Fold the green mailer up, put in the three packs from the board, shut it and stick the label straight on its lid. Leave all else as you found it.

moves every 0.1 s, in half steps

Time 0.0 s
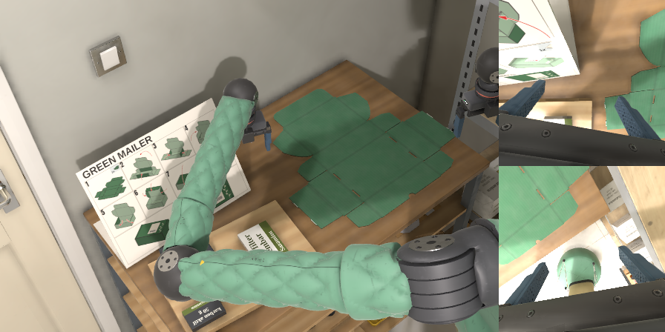C549 R631825558500600500596500527110e752798537 L477841561500600500596500526110e446799439

R504498498 L504496498
B499503502
B497511506
R498496496 B493520512
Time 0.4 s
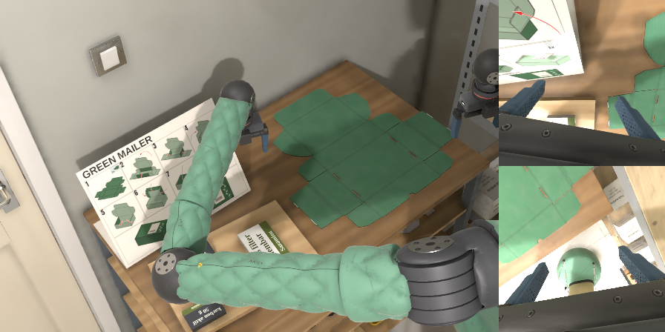C549 R627825557500600500596501528110e749798537 L473840558500600500596501528110e444799436

B490530519
B487539524
B484547528
B482552531
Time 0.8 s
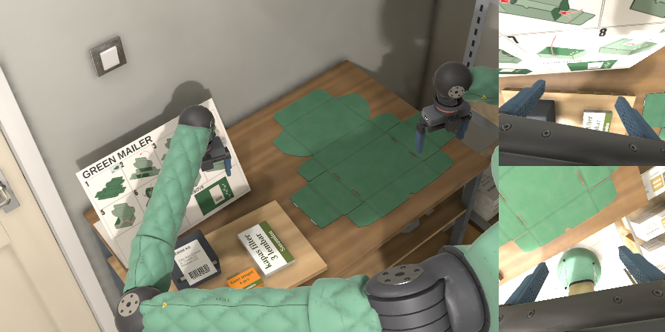C549 R599825545500600500594500535110e725798536 L446841535500600500594500535110e428798414

B482554533
B481556535
B481553533
B483549530
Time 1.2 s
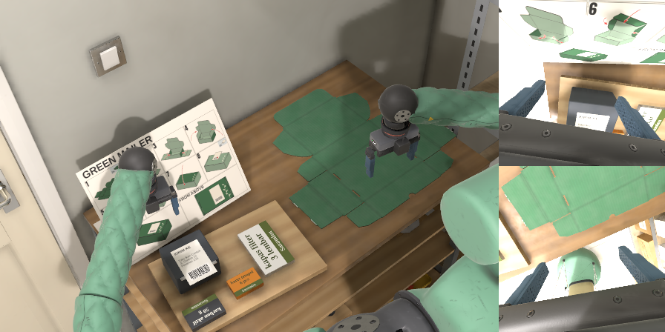C549 R565825528500600500590500544110e693798530 L414841503500600500590500543110e408799381

B486543527
B489535522
B491526517
B495515510
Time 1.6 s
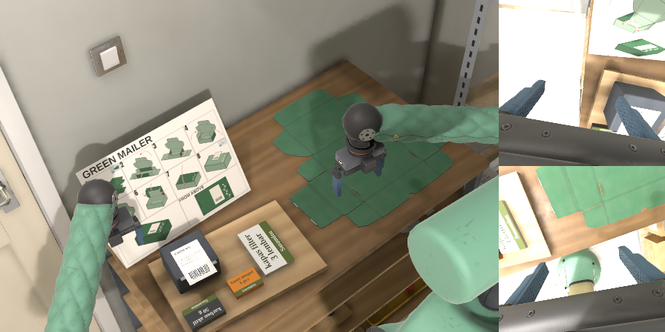C549 R546825516500600500587500549110e671797525 L397841482500600500587500549110e397799358

hold
hold
hold
hold
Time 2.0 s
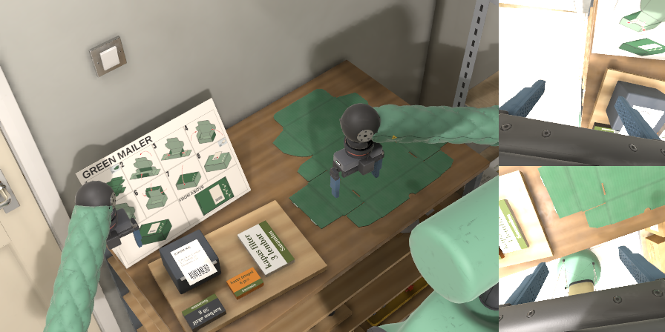C549 R546825516500600500587500549110e669798525 L396841481500600500587500549110e396799355

hold
R500494496 L500496496
R504488498e496494500 L504486500e503496516
R504478500e496482500 L505474502e503484516
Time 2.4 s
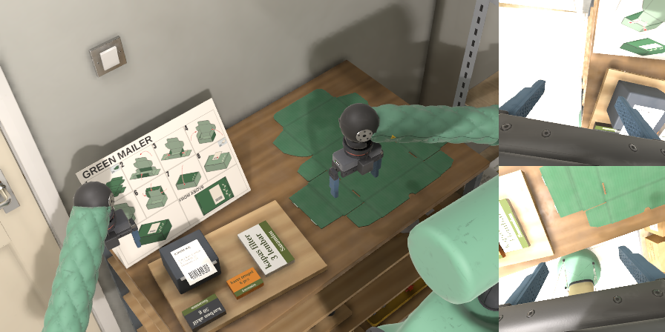C549 R545823516500600500587500549110e668797525 L396839481500600500587500549110e396798355

R504466500e494468501 L504462500e503470516
R504456500e492462502 L504454498e504466514
R502446499e490458502 L502444499e502462514
R501446497e490458502 L502444499e503460516
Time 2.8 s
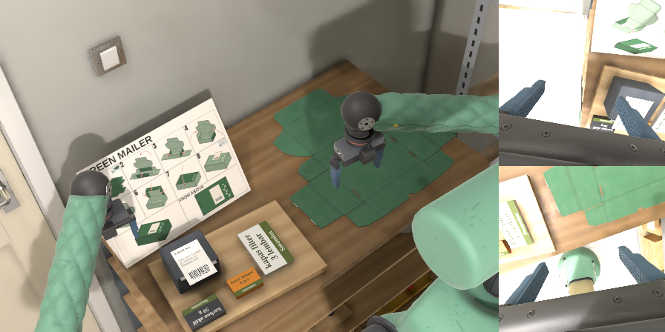C549 R546814516500600500587500549110e668789525 L396829481500600500587500549110e396790355

R502448499e492456502 L502448499e503458516
R502454499e494458501 L502454499e502460514
R503454501e494458501 L502452499e502462514
R504454498e494460501 L504452498e502462514
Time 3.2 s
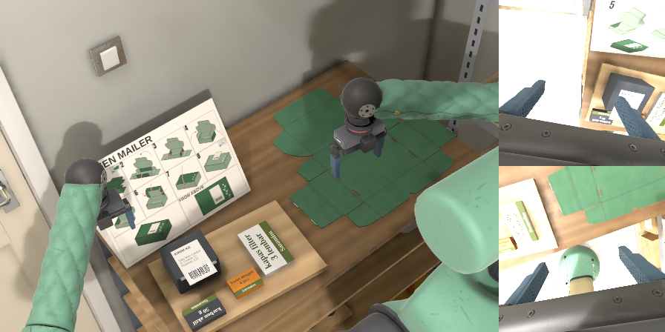C549 R546805516500600500587500549110e668779525 L396821481500600500587500549110e395780355

R504452498e494460501 L504452498e503462516
R504454498e492460502 L504454498e503462516
R502458499e494462501 L502456499e503464516
R502458499e494462501 L502456499e503466516
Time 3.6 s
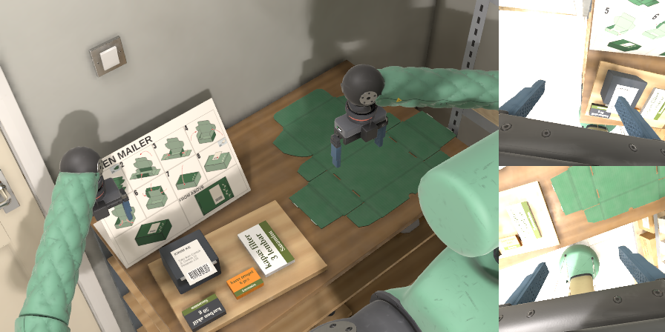C549 R546795516500600500587500549110e668770525 L396811481500600500587500549110e395771355

R504458498e494462501 L504456498e503466516
R504458498e494464501 L504456498e503466516
R504458498e492464502 L504456498e503464516
R504460498e492464502 L502458499e503466516
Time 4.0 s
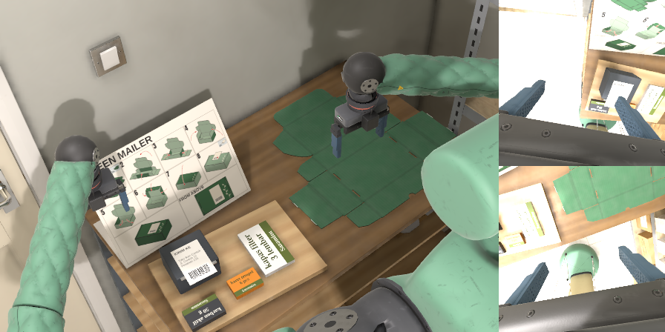C549 R546787516500600500587500549110e668761525 L396802481500600500587500549110e395762355

R504464500e494466501 L502462499e506470517
R503470501e495468498 L504468500e506470517
R502482499e493480499 L504480500e505482515
hold
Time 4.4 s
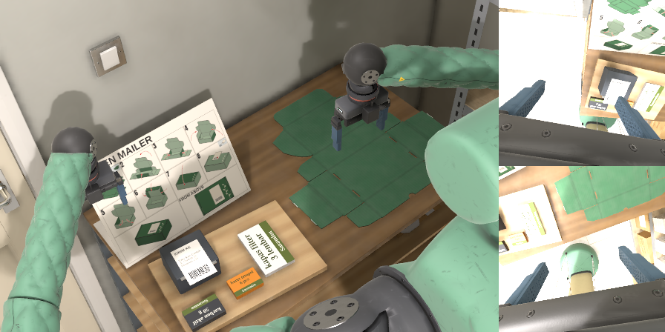C549 R546782516500600500587500549110e669754525 L396797481500600500587500549110e396755355

L504498498
hold
hold
hold
hold
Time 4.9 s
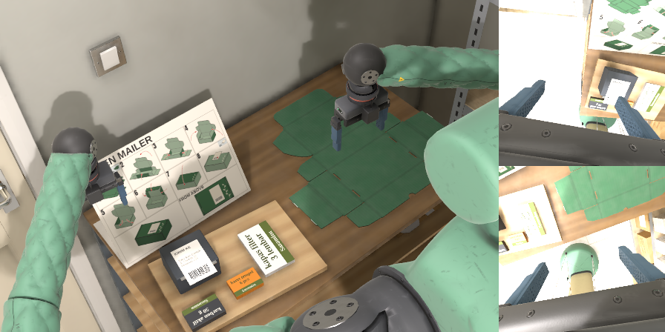C549 R545782516500600500587500549110e669754525 L396798481500600500587500549110e396756355

R503496497498502501500
R498500492497504503500
R492502488496506506500
R486504484493508508500
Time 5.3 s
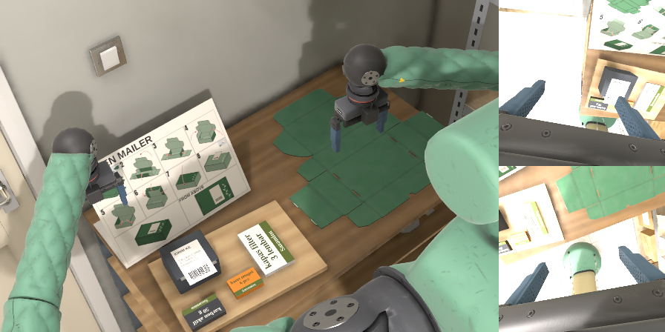C549 R545782515498600498588503547110e669755524 L396798481500600500587500549110e396756355

R481504478490512511500e492514497
R479506472487516515500e495516494
R474506468483520516500e496520491
R470504463481522515500e494524492
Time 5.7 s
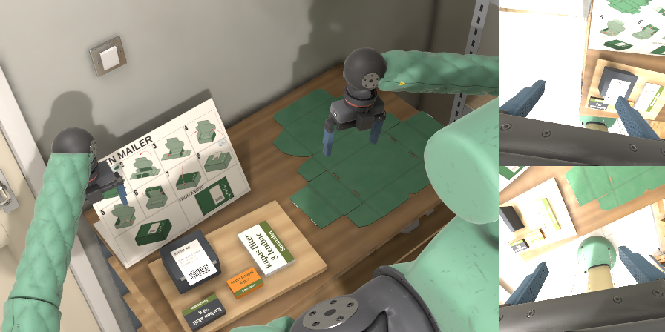C549 R539784509488599490592515536110e669758523 L396798481500600500587500549110e396755355

R465504457477524517500e493528490
R463502453473528519500e494532487
R458498451470532520500e498534486
R457494449465534520500e494536483
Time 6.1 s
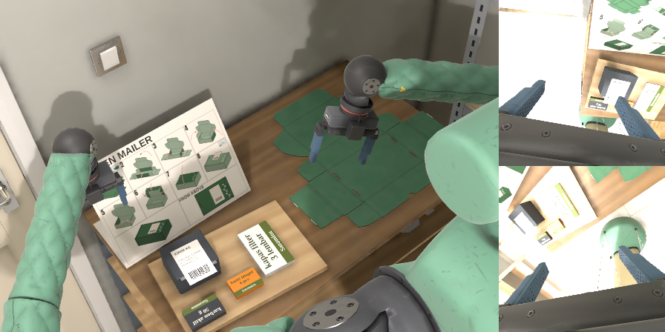C549 R531785500472593476594532512110e669764520 L396798481500600500587500549110e396756355

R456486447459536521500e497540479
R454480446454540519500e498544477
R452476447449542519500e497544475
R453468451444544517500e499544474
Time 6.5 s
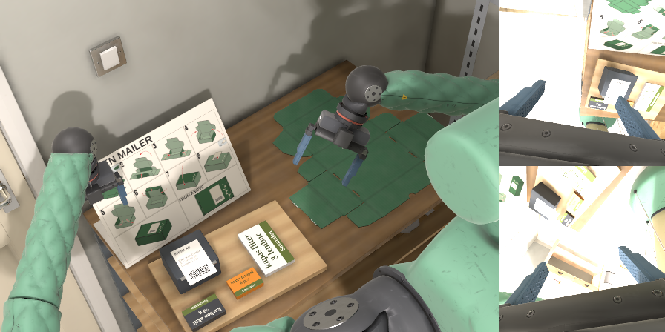C549 R520782489451577459587542473110e669772516 L396797481500600500587500549110e396755355

R456462456439544515500e500544471
R456454461432544514500e501548469
R459448468427544514500e501548464
R462442480422546512500e504552461
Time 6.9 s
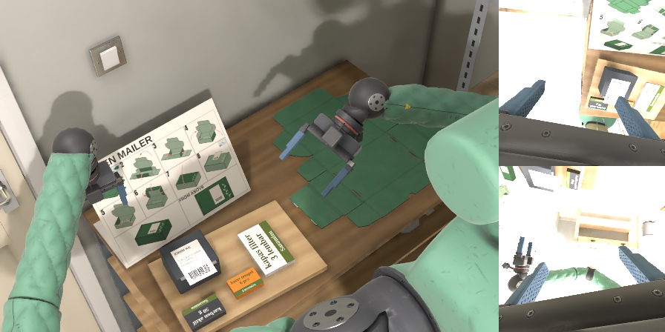C549 R510773481429548448568525431110e671781509 L396798481500600500587500549110e396756355

R467438491416544510500e503552459
R473438504411542508500e504552456
R481438517407540509500e505552454
R488442532403536509500e506552451
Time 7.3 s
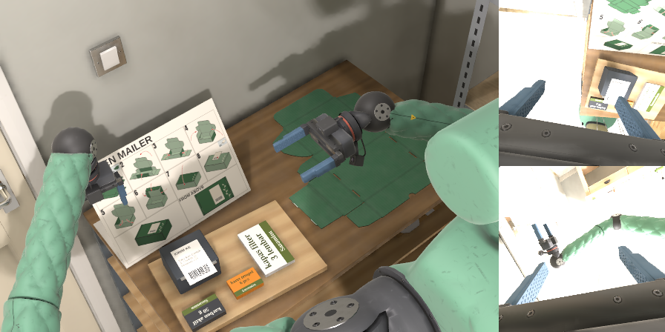C549 R504760482412511454542476412110e673790501 L396797481500600500587500549110e396755355

R495444546398536512500e506554447
R502450563396534512500e503554444
R513456577396530517500
R522462591394528522500
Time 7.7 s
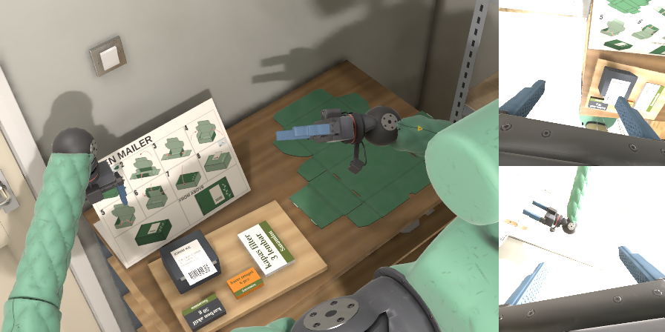C549 R503750495404477482529422445110e676800490 L396798481500600500587500549110e396756355

R529470608392530528500
R539482619395530530500
R550496629397530534500e476560432
R562514636397532538500e473558431
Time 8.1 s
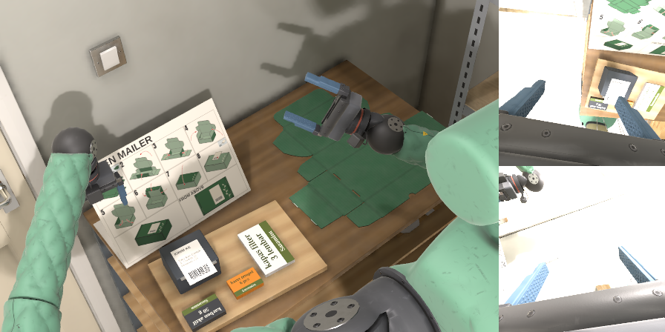C549 R511746519412460527543410506110e675810477 L396798481500600500587500549110e396756355

R573534636398534542500e466558430
R582556627403534542500e463556429
R589578618405536543500e463552429
R595600602407538542500e463548429
